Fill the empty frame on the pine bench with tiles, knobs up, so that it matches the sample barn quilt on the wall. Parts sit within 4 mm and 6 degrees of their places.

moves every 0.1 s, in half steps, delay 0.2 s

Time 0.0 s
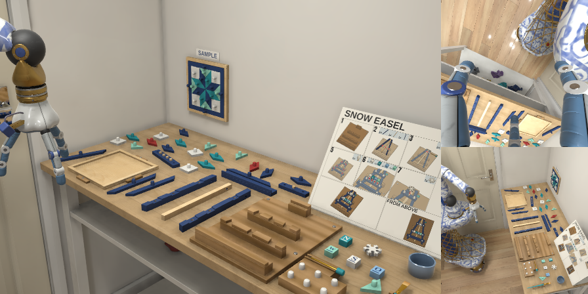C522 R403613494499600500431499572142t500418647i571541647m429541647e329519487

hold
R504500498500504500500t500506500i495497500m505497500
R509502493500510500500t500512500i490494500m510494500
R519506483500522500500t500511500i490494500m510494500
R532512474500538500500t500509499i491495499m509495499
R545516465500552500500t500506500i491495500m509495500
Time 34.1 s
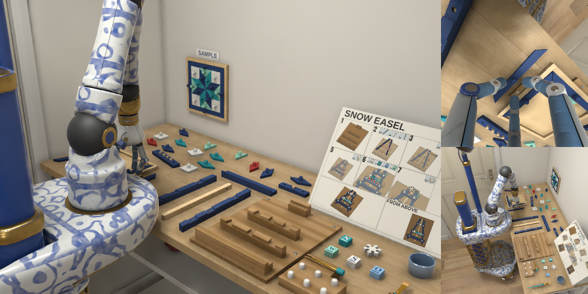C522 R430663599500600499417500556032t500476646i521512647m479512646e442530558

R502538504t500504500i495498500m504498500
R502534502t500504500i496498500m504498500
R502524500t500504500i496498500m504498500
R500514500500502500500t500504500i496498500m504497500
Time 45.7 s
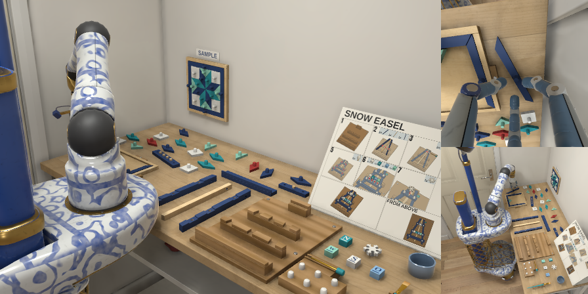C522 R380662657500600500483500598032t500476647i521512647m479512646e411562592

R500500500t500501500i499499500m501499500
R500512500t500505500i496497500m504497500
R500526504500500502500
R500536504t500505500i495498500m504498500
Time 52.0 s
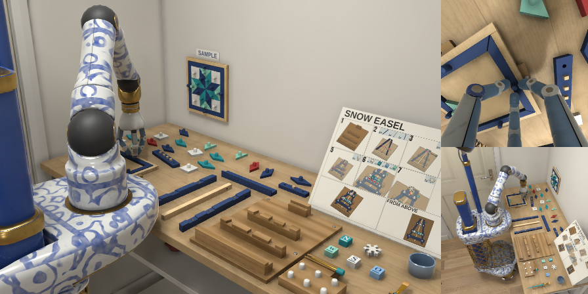C522 R424667646500600499598500481022t500481646i516509647m483510646e419551586

R608460536500460500500
R625478543500454500500
R629490543500452500500
R623504541500454498500
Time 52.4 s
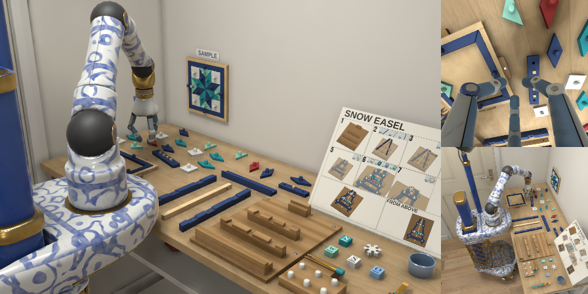C522 R442656652500600499600501504031t500476646i521512647m480512646e432551586

R616514536502456498500
R594524531502464498500
R571528523502474500500
R541526513502484500500
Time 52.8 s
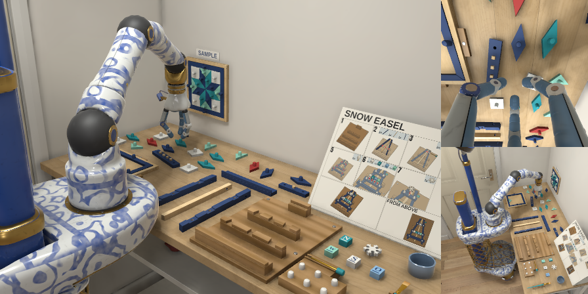C522 R464657660500600499594501533032t500476646i521512647m480512646e443560590

R520522505
R506512502502498498500
hold
hold
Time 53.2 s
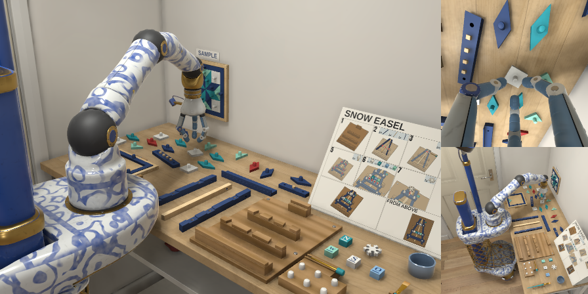C522 R474662663499600499589501545032t500476646i521512647m480512646e450569593

hold
R498500500
hold
R498500500
hold
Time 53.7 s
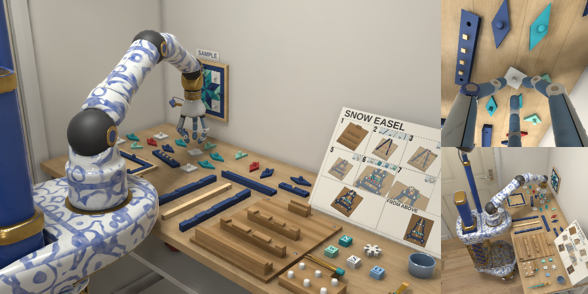C522 R474663664500600500589500545032t500476646i521512647m480512646e450568593

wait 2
R502514498t500504501i495498500m503498501
R504530496
R504538496t500505500i495497500m504497500
R502534496t500506500i495497500m505497500
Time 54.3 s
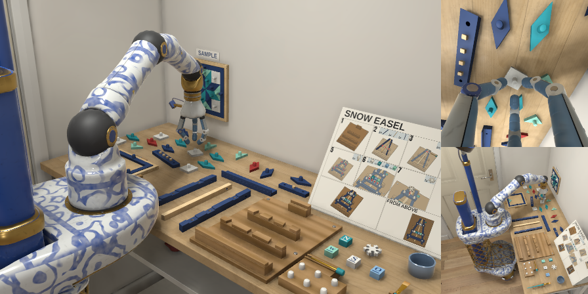C522 R474666663500600500589500545026t500479647i518510647m481511647e450570593

R500526498t500506500i495497500m505497500
R502516500t500505500i495497500m505497500
Rt500506500i495497500m505497500
Rt500506500i495497500m505497500
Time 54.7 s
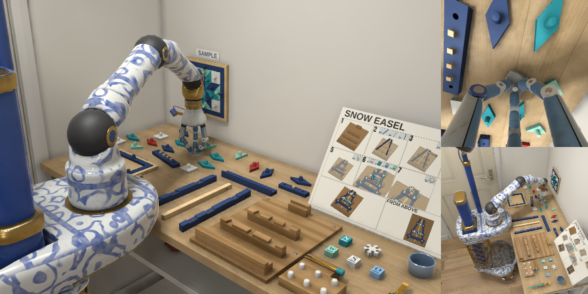C522 R475671663500600500589500545013t500486647i512507647m487508647e451572594

Rt500501499i498499499m502499499
Rt500504497i494496496m506497496
Rt500507496i490494494m510494494
Ri491495495m509495495
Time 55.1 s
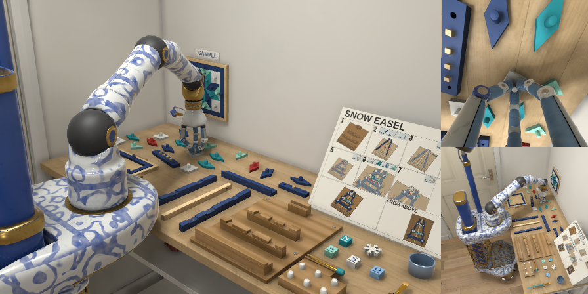C522 R475671663500600500589500545009t500488647i511506648m488507648e451572594

hold
Rt500506497
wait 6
R500486498
R500468498
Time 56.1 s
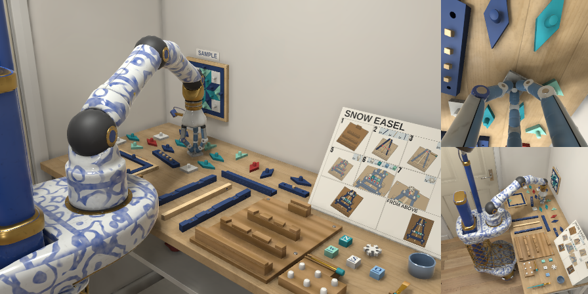C522 R475671663500600500589500545008t500488646i510505647m489506647e451573594

R498446496
R489432491
R460432471500494500500
R430440447498490500500
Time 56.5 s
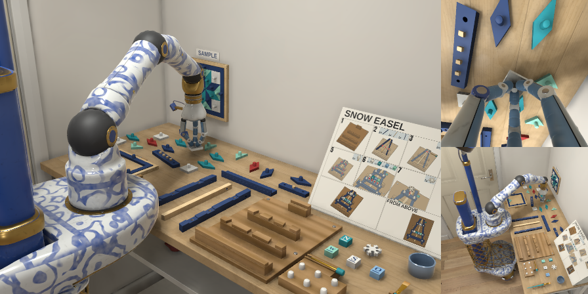C522 R474662662500600500589500545008t500488646i510505647m489506647e449566591

R407456429498486502500
R397470421498486502500
R391482418498484502500
R390488416498484500500
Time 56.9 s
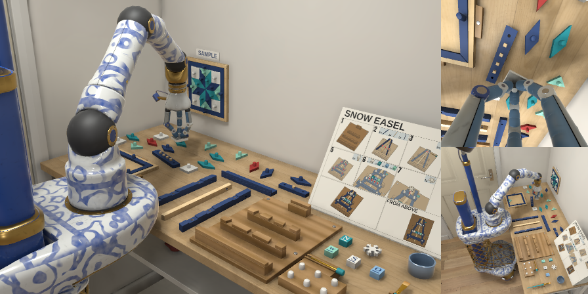C522 R457652649500600500585500553008t500488646i510505647m489506647e441547581

R390496416498484500500
R390504416498484502500
R390510416498484502500
R393518418498486502500
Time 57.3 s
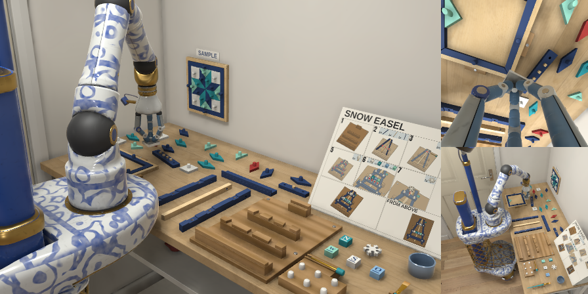C522 R435651631500600501578499562008t500488646i510505647m489506647e431535569

R399528423498486502500
R411536432498486502500
R433546451498490500500
R460552469
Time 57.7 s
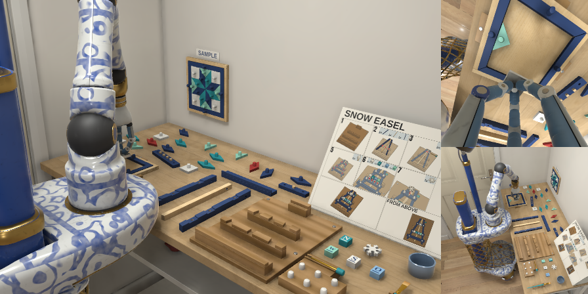C522 R414657615500600500572500570008t500489646i510505647m489506647e422531563

R483544487498498502500
R494530496i491496495
R500514498
hold
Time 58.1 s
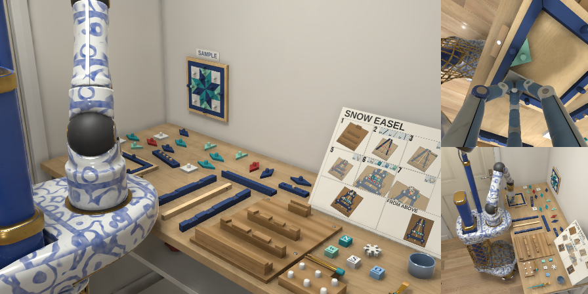C522 R409665611500600499570501572008t500489646i510505647m489506647e419534568

hold
hold
R500500500
R500504500502500500500
R500508498504498498500
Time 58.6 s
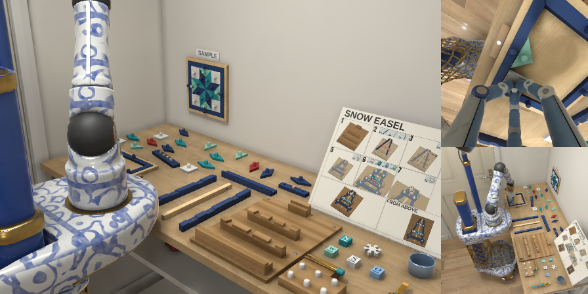C522 R409666610500600499570501572008t500489646i510506647m489506647e419535568

R502512498
R500512500
R500512500
R500510498
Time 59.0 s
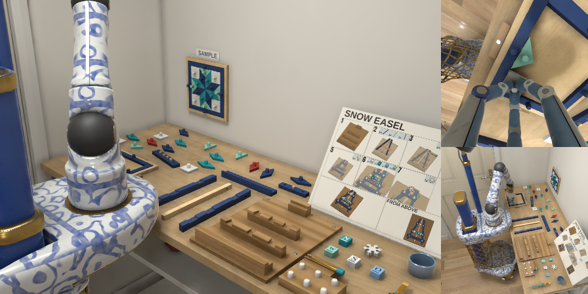C522 R409668610500600501569499572008t500489646i510506647m489506647e419536569

R502508496
hold
hold
hold
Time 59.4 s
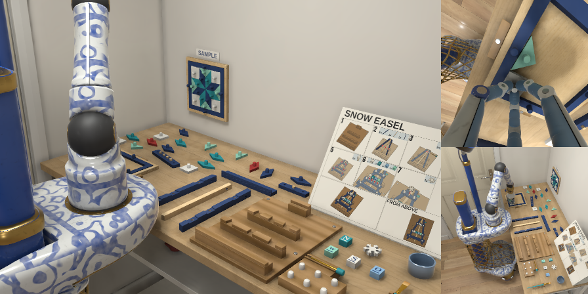C522 R409670610500600501569499572008t500489646i510506647m489506647e418536571

R500502500t500504498i494498497m505497497
Rt500501500i499500500m501499500
Rt500499500i501500500m499500500
Rt500498500i501501500m499501500
Rt500498500i502501500m498501500
R500500500t500497500i503502500m497502500
R500488500t500491500i508505500m493504500
R504470500t500487500i510506500m490506500
R522448500t500492500i507504500m494504500
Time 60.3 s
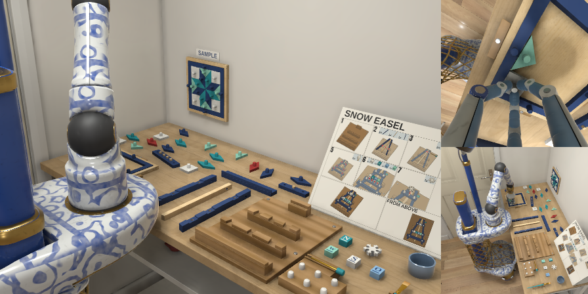C522 R409670610500600501569499572012t500486646i512507647m487507646e418536571

R550436502500502500500t500497500i503502500m497502500
R588440506
R616452508498502500500
R634466509498502500500
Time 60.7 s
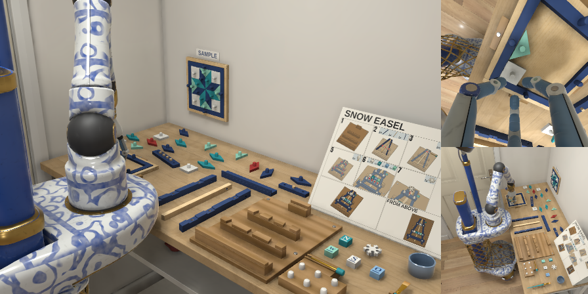C522 R416659610500600501570499572032t500475646i521512647m479512646e425530561

R638476508
R638482508500502498500
R638486508500504498500
R640492508
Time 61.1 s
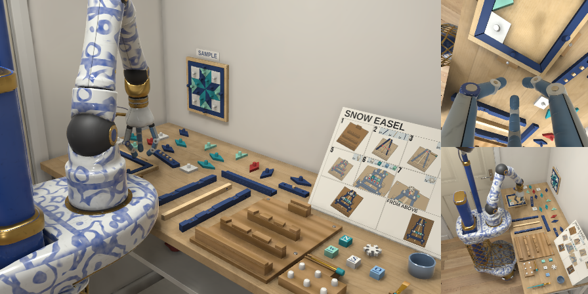C522 R440653612499600501570500571032t500475646i521512647m479512646e433529558

R640496508498502498500
R640498508498502498500
R638502510500502498500
R638506510
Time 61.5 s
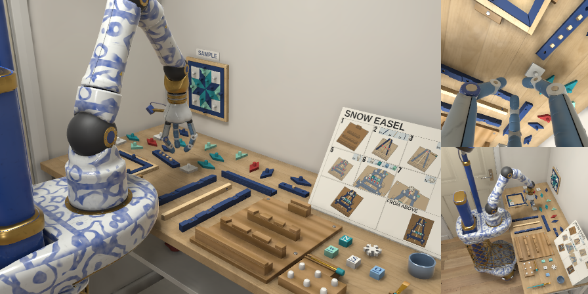C522 R468651614499600500572501570032t500475646i521512647m479512646e445532560

R638508508500502498500
R638512508500504498500
R636516508
R630524509
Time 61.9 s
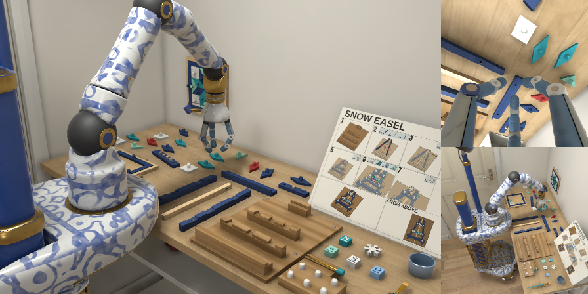C522 R501652617499600499573501569032t500475646i521512647m479512646e463543565

R618528508500502498500
R596534507
R570536505502502498500
R542532505
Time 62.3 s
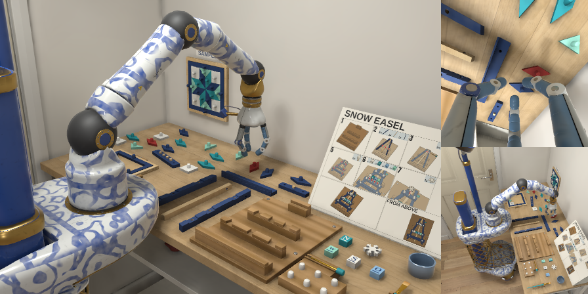C522 R527657619499600499574502567032t500475646i521512647m479512646e477559569

R518524503
R504514502
hold
hold
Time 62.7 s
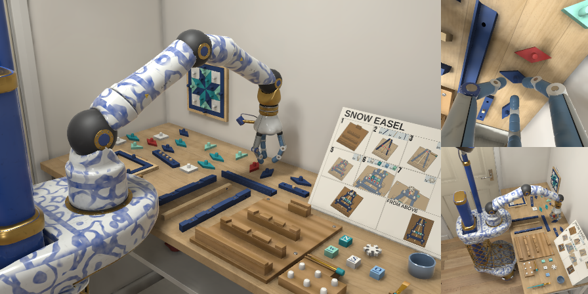C522 R535663619499600500574501567032t500475646i521512647m479512646e481565570

hold
R502514502t500502500i498498500m502499500
R502528502500500498500t500505500i496497500m504498500
R502536502i496497500m504498500
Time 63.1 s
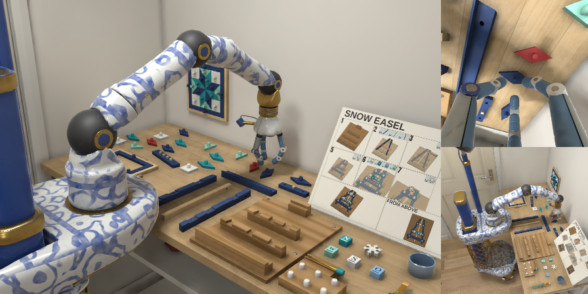C522 R535664619499600500574500567031t500476646i520512647m479512646e481566570

R500532500t500505500i495498500m504497500
R500524500t500505500i495498500m504497500
R500514500t500505500i495498500m504497500
R500506500t500505500i495497500m504498500
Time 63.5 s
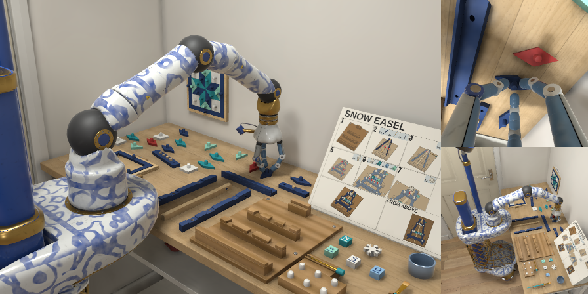C522 R535670620500600500574500567021t500482646i516509647m484510647e482568571

Rt500505500i495497500m504498500
Rt500505500i495497500m504498500
Rt500499500i497498500m501500500
Rt500503498i496497497m505497497
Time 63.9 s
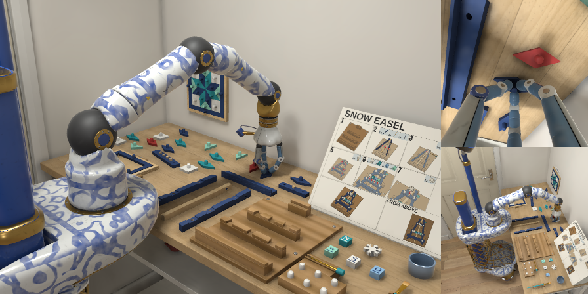C522 R535671620500600500574500567010t500487647i511506647m487507647e482569572

Rt500507496i492495494m509495494
Rm509495495
hold
Rm507495496
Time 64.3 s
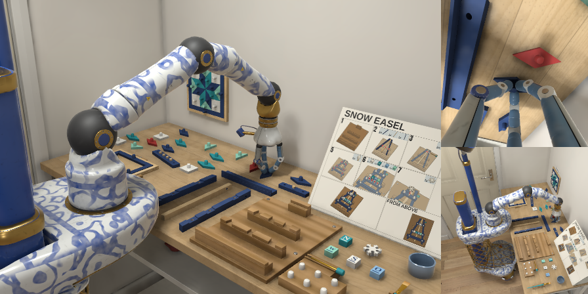C522 R535672620500600500574500567008t500488646i509505646m489507646e482569572

hold
Ri493496496
hold
R500496500
R500486500
R498470500
R494446500
R482428501500498500500
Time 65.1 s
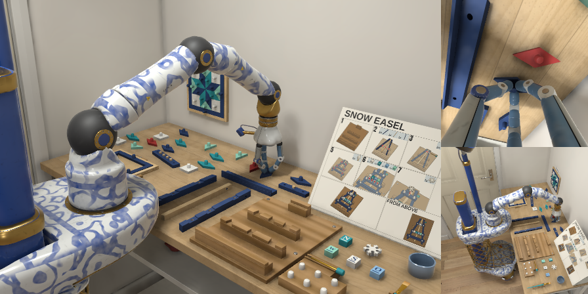C522 R535670620500600500574500567008t500488646i509505646m489506646e482568571

R446428502500496500500
R406438501500494500500
R380452502498492500500
R367464503498490502500e433428479
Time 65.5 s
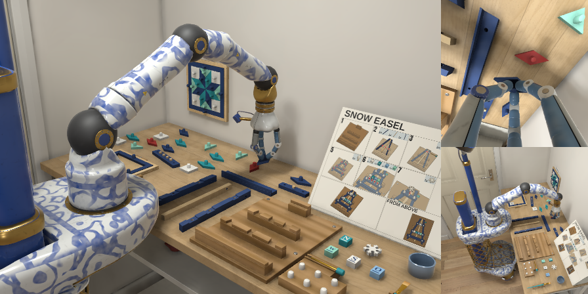C522 R527656620501600501573499568008t500488646i509505646m489506646e473554568

R361476502498490502500
R360482502498490502500
R360488502498490502500
R360492502500490504500
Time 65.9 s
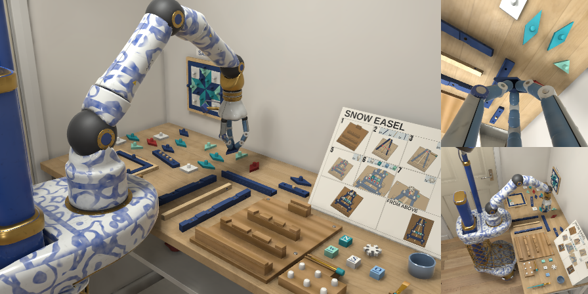C522 R500649620501600500568499573008t500488646i509505646m488506646e458540564

R358496502500490504500
R358498502500492502500
R359502504498492502500
R360506502498490502500
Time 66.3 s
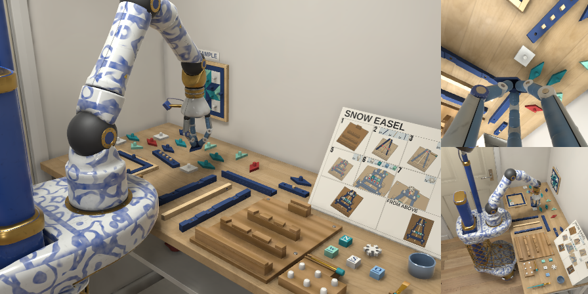C522 R475648620501600500563499577008t500488646i509505646m488506646e448534562

R360510502500490502500
R360512502500490502500
R361518502500490502500
R363524502500490502500
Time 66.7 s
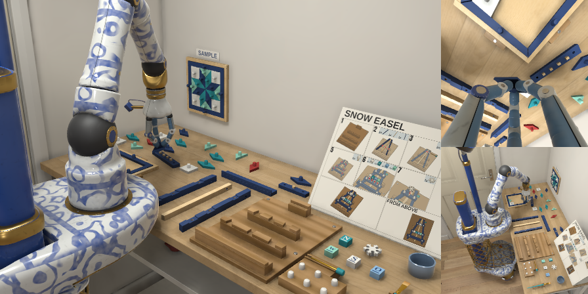C522 R445649620501600500558500581008t500488646i509505646m488506646e437531561

R372534501500492502500
R384542502500492502500
R416550500500494502500
R448554500500496502500
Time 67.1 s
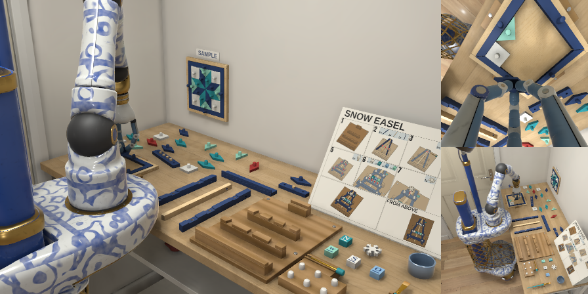C522 R414655620501600499552500585008t500488646i509505646m488506646e424534567

R476546500
R494530502
R502514500
hold
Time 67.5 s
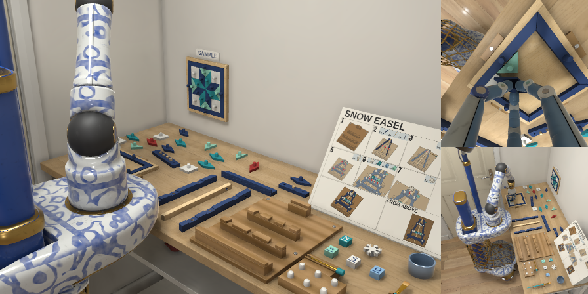C522 R404666620500600499550501587008t500488646i509505646m488506646e420539573

hold
hold
R500500500500498500500
R500502500i493497497m507494496
R500506502500498498500
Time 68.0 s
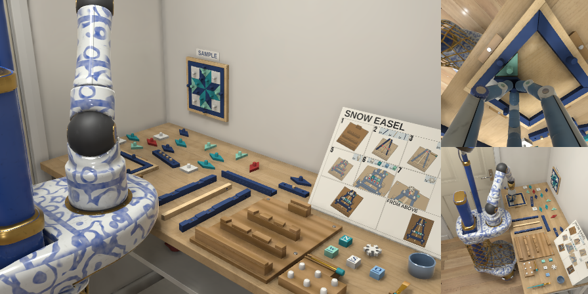C522 R405667620500600499550501587008t500488646i509505646m488506646e420539574

R502510500500498498500
R500510500
R500510498
R498510498
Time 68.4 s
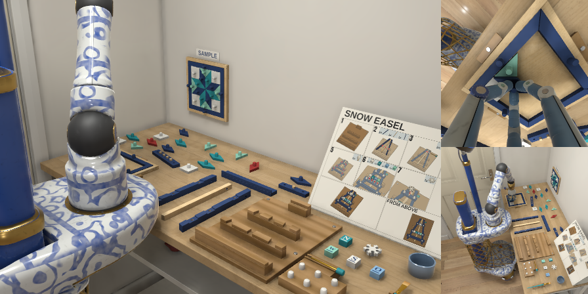C522 R405668620501600499549500587008t500488646i509506646m488506646e419540575

R498508498
hold
Ri494496497
hold
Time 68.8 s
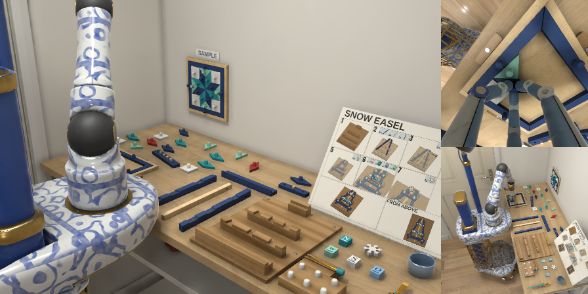C522 R405670620501600499548500587008t500488646i509506646m488506646e419541576

Rt500505498i496496498m506496497
R500502500t500502499i498499499m502498499
Rt500499500i500501500m499500500
Rt500499500i501501500m499501500
Rt500498500i502501500m498501500
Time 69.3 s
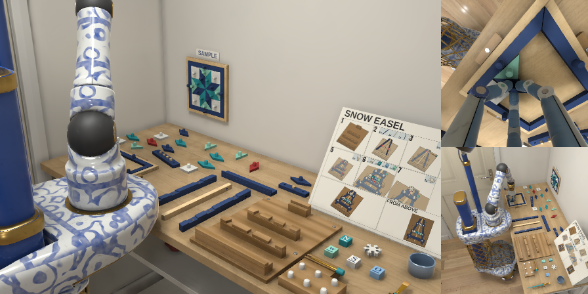C522 R405670620501600499548500587008t500488646i509505646m488506646e419541576

Rt500497500i503502500m498501500
R500500500t500494500i506504500m495503500
R500488500t500488500i512507500m490506500
R502474500t500488500i511506500m491506500
R520454501t500495500i506503500m497503500
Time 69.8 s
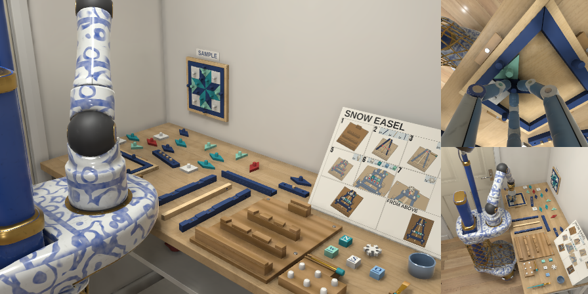C522 R405669620501600499548500587023t500480646i515510646m482509646e419540575

R544438505
R580442510t500502501i500499501
R609456514500502500500
R629474517t500501500
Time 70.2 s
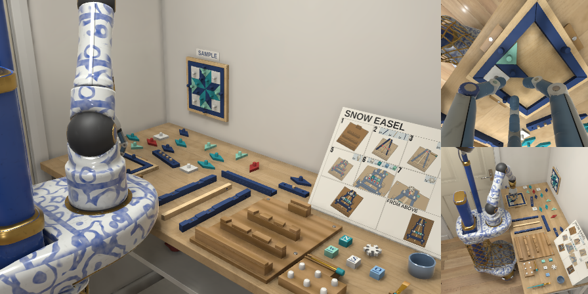C522 R413658621501600500548500588033t500475646i521512646m479512646e425535569

R635484516498502500500
R637496516498502500500
R635502516500502500500
R629510515502502500500
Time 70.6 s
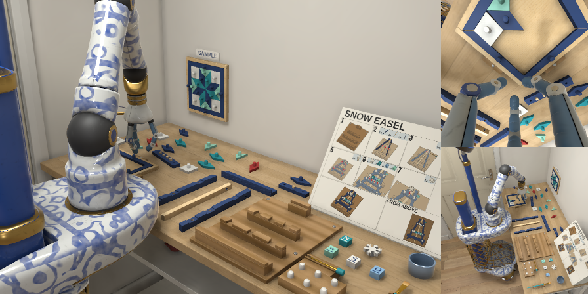C522 R440655625500600499550501587032t500476646i521512647m479512646e437535567

R619518514
R597526511500502498500
R574528507500502498500
R546526505
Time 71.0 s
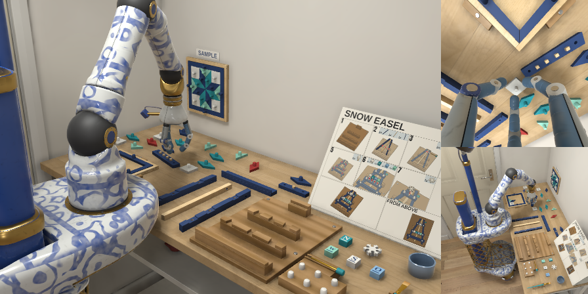C522 R463657628499600499551501586032t500476646i521512647m479512646e447539569

R522522504
R506514500
hold
hold
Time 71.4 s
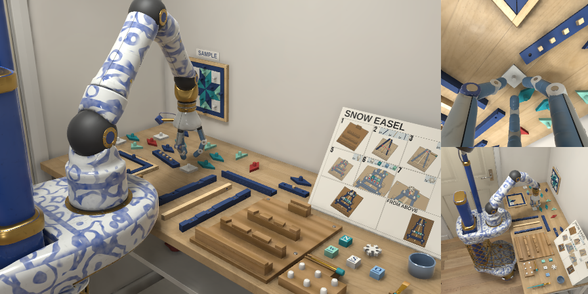C522 R471663629500600499551501586032t500476646i521512647m479512646e453544573

hold
R500514500500502500500t500504500i495497499m503498500
R500530498
R500536498500502500500t500504500i495498500m504498500
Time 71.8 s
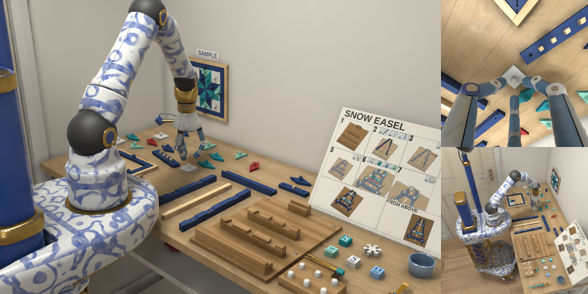C522 R471664629500600500552500586030t500477646i520511647m479512646e453545573

R500532498t500505500i496498500m504498500
R500524498i496498500
R500516500t500505500i496498500m504498500
Rt500505500i496498500m504498500
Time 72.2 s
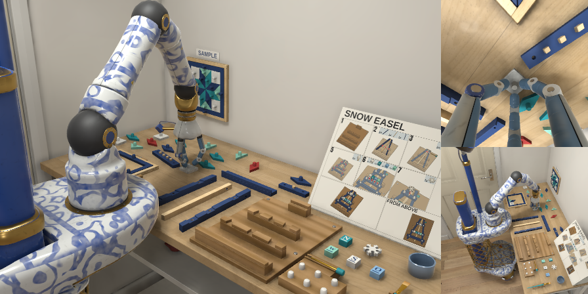C522 R471670628500600499552501585019t500483646i514508646m484509646e454548576

Rt500505500i496498500m504498500
Rt500505500i496498500m504498500
Rt500503500i496497500m504497500
Rt500502499i496498498m503498498
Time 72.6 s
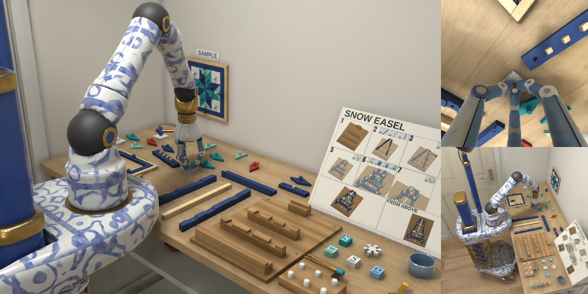C522 R471671629500600500552500585009t500489647i511506647m488508647e454548577

Rt500506496i492495495m507495495
Ri492495494m508495495
Rm508496496
Ri493496496
hold
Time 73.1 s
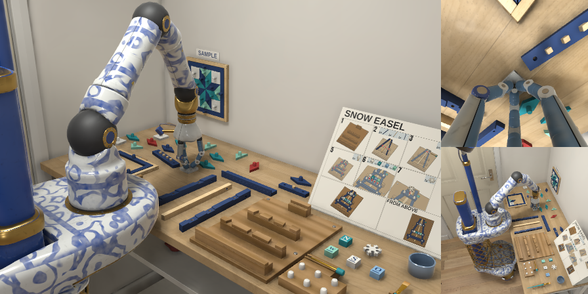C522 R471671629500600500552500585008t500489646i510505646m488507646e454548577

hold
R500486498
R500470498
R496448500
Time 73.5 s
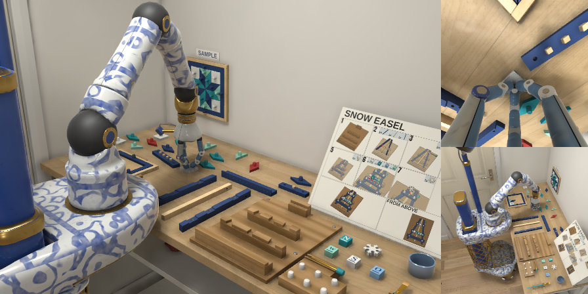C522 R471671629500600500552500585008t500489646i510506646m488507646e454548577

R486434501
R450434500
R414444502
R386458502
